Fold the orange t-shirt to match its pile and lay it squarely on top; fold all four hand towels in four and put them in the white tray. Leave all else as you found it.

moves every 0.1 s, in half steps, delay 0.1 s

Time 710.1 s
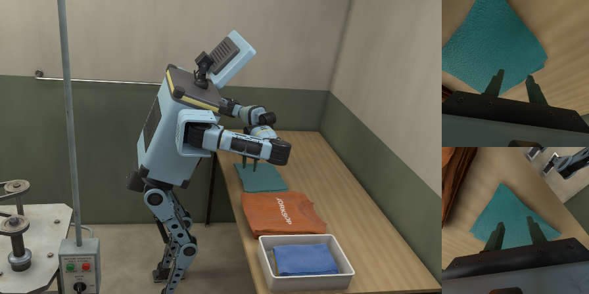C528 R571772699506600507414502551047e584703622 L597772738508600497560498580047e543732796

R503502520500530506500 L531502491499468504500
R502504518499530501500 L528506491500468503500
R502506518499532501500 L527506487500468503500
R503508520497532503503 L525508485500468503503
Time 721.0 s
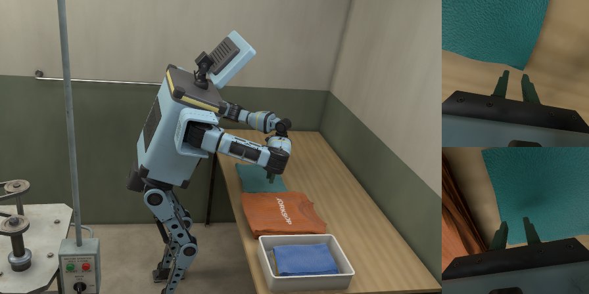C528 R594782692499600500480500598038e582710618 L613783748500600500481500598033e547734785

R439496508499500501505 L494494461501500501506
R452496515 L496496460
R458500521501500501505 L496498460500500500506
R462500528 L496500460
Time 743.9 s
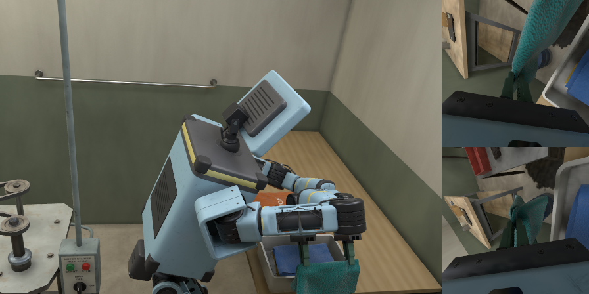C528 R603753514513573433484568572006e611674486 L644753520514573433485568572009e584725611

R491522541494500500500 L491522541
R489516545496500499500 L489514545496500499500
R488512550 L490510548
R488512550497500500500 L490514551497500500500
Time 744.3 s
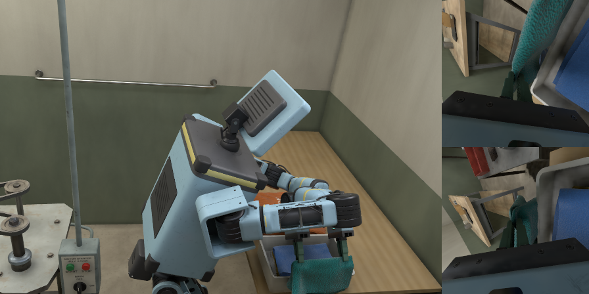C528 R600757523514571431485570569006e613679498 L642757530514571431485571569009e582732622

R488510550497500500500e497510558 L490510548496502501500
R490512548e490498565 L490512548
R491512547499500499500e486488564 L490512548497500500500
R489512545e487498557 L491514547
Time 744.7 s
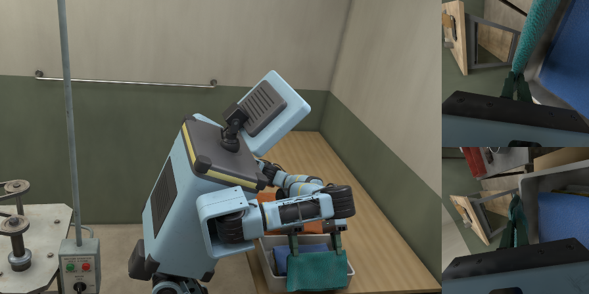C528 R598760534514570430485572568006e611679512 L640760541514569429485572568009e578736632

R489514545 L491516544500500500500
R491516544 L491514544
R491514541 L492514543
R489516540 L491518541
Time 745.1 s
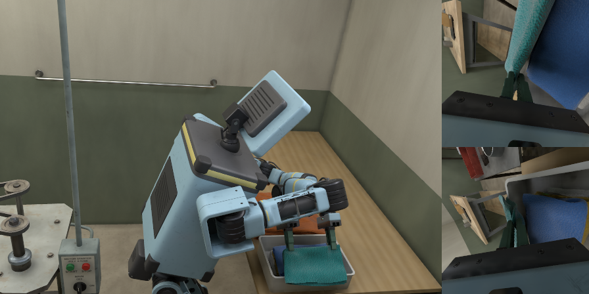C528 R596763543514570430485572568006e609682521 L638763550514569429486572568009e575739640

R492516537 L492516537
R493514530 L493514530
R495512523 L496512521
R496510516 L496510516
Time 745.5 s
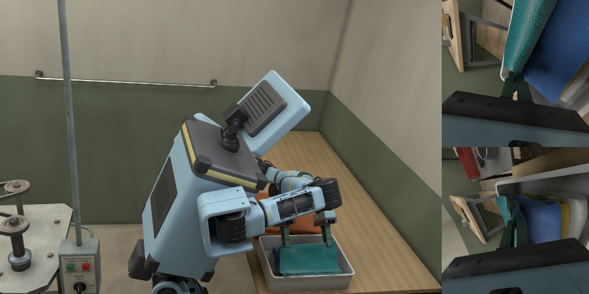C528 R595766550514570430485572568006e607686527 L636766557514569429486572568009e572741645

R499504510 L499504510
hold
R500500500 L500500500
hold
hold
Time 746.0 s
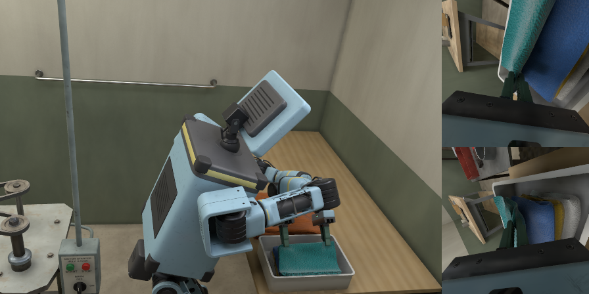C528 R594767551514570430485572568006e607687529 L636767558514570429486572568009e571741646

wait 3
R499502504 L500502506e500494506
R497506511 L499506513501500501500
R496510518501500501500 L498508520
R493512521504500501500 L495512523503500500500
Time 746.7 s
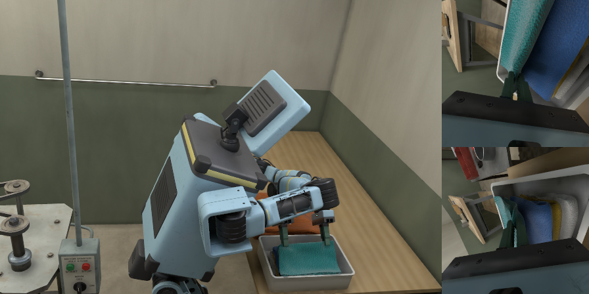C528 R594768554514570430485571569006e606688530 L636768561513570430485571569009e570741648

R495514523 L495512526503500500500
R495516523504500501500 L495514526504500501500
R493516524506500503500 L495516526507500501500
R493516524509500503500 L495518526507500501500
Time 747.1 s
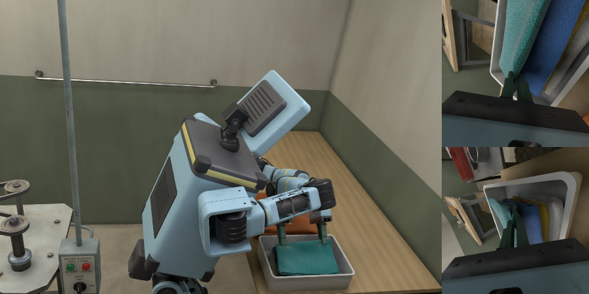C528 R593771559513573433484569571007e605691533 L634771566513573433485569571009e568741651

R495518523510500501500 L495518523509500503500
R496516518510500501500 L498518520510500501500
R497516511510500501500 L499516513510500501500
R497514506510500501500e503500494 L497516509510500501500
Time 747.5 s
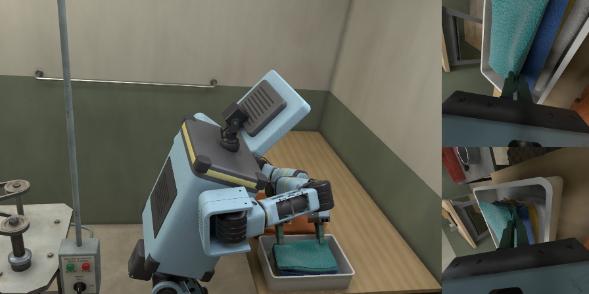C528 R592775562513577438483563576007e605693533 L633775570512577437484564575009e568741652

R499512504509500503500e503498494 L499512504509500503500
R500508503 L500508503507500501500
L500506500
R500502500503500500500 L500502500
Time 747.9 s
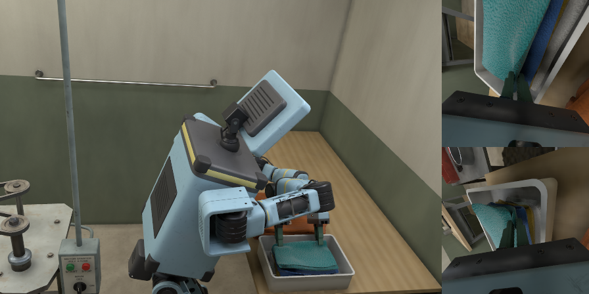C528 R592777563512580441483560578007e605693533 L633777571512580441484560578009e569740652

hold
hold
R500500500500502500509 L501500501500500500507
R500498500500502500519 L501498501500500500517
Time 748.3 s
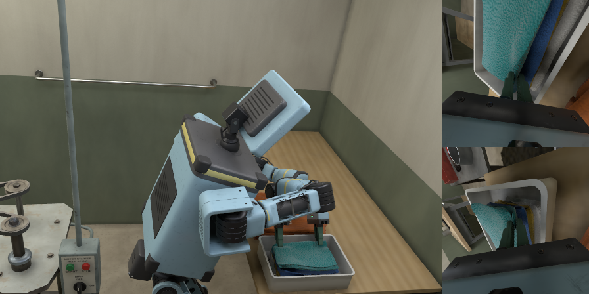C528 R592777563512580441483560578016e606693532 L633777571512580441484560578016e569740652

R499496501 L499496501
R499494501 L499494501
R499492504 L499492504
R499486507 L499486507
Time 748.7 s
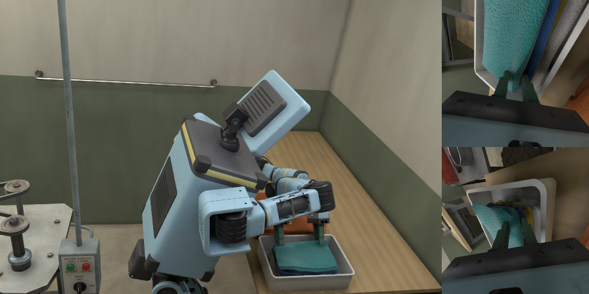C528 R592775563512580442483560579026e606692532 L633775571512580441484560578026e568740652

R497478514 L497478514
R496470521500498500504 L496470521501500501504
R496462527504500501500 L495462526507500501500
R495456526511500503504 L496456527513500501505
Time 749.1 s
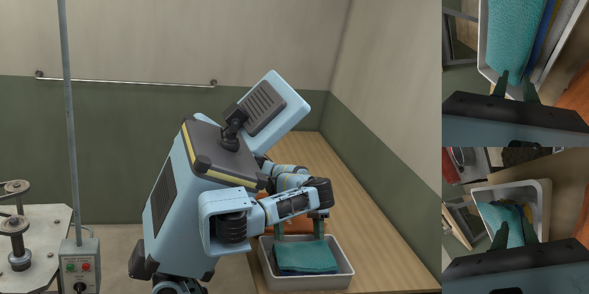C528 R591769568511581443483559579030e605689534 L632769576511581443483559579030e569737656

R497446517523500505500 L496446518523500505500
R499436507531500508503e522448437 L497438509531500508503
R501434496536502509500e524448420 L501436496537502508500e553424468
R501440490536502509503 L503442491537502508503
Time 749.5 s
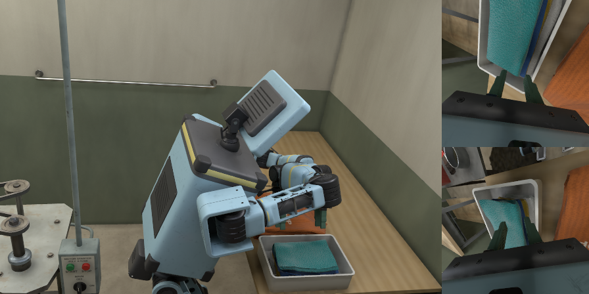C528 R591756570507592461481540590037e608680522 L632756578507592460481540590037e577724653

R503448489533500506500 L504446490534500508500
R504452487528500505504 L503452489530500507504
R504456484527500507500 L503456486528500505500
R504460482527500507504 L504460482528500505504
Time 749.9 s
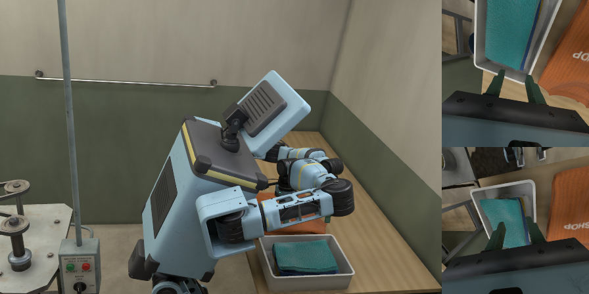C528 R591745567503599483479517596044e611675504 L633745575503598483480518596044e585711642

R504468479527500507500 L505464477528500505500
R504474479524500507500 L505472480527500504500e517446442
R504484487514500505500 L503484489e509462467
L500494497504500501500
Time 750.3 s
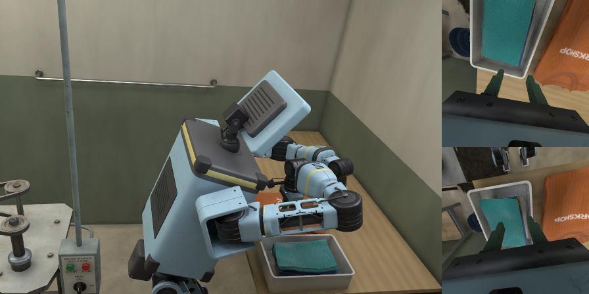C528 R592739563499600500479500598048e612675489 L634739571500600500480500598048e589701630

hold
L501500501
L501500499
R500500497
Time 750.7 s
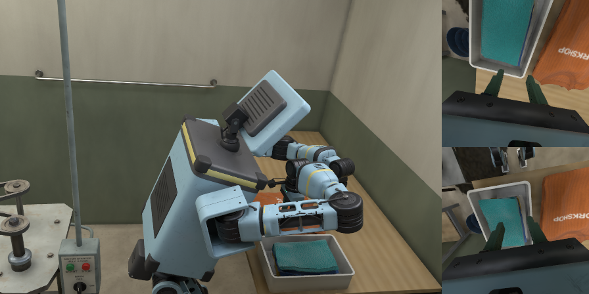C528 R592739563499600500479500598048e612675489 L634739571499600500480500598048e589701630

hold
hold
R499500499 L501500499
L500500497
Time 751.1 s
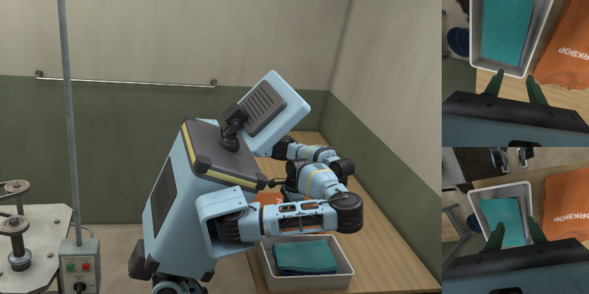C528 R592739563499600500479500598048e612675489 L634739571499600500480500598048e589701630

hold
hold
hold
hold
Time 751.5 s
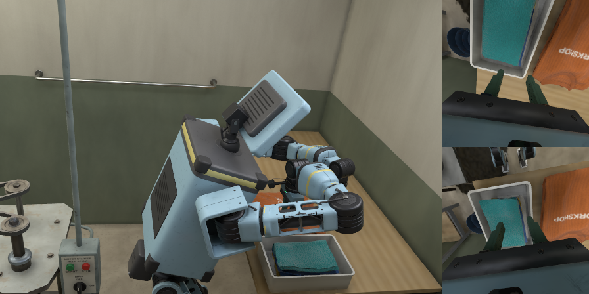C528 R592739563499600500479500598048e612675489 L634739571499600500480500598048e589701630

hold
hold
hold
hold
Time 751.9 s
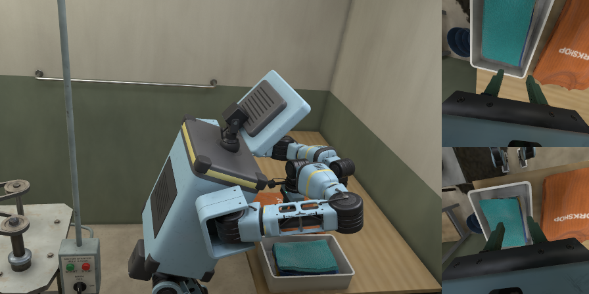C528 R592739563499600500479500598048e612675489 L634739571499600500480500598048e589701630

hold
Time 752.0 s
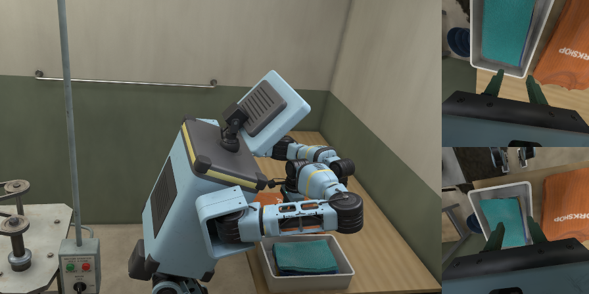C528 R592739563499600500479500598048e612675489 L634739571499600500480500598048e589701630

hold
hold
hold
hold
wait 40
done
